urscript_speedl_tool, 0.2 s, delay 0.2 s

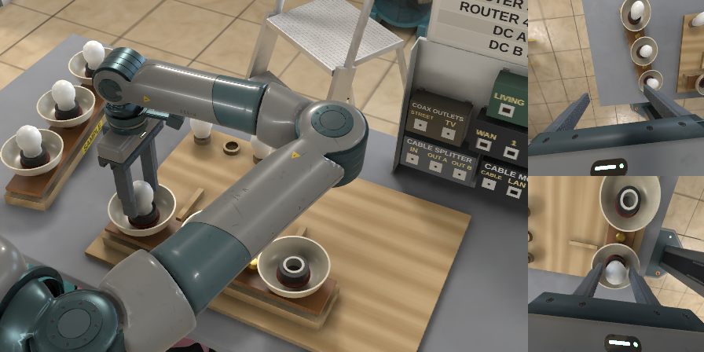R -224 925 902, -1 100 -2, -41 -2 -91, 62. L -591 712 1193, 0 100 0, 90 0 -43, 128. Base. Camera 1917, 0 70 72, 100 1 0

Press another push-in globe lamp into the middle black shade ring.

speedl(in_tool([0.002, 0.002, -0.106, 0.06, -0.02, -0.62]), a=5) # right
rq_move(132) # right
speedl(in_tool([0.000, 0.000, 0.000, 0.00, 0.00, 0.00]), a=5) # left
rq_move(0) # left
set_base([0.000, 0.000, 0.00])
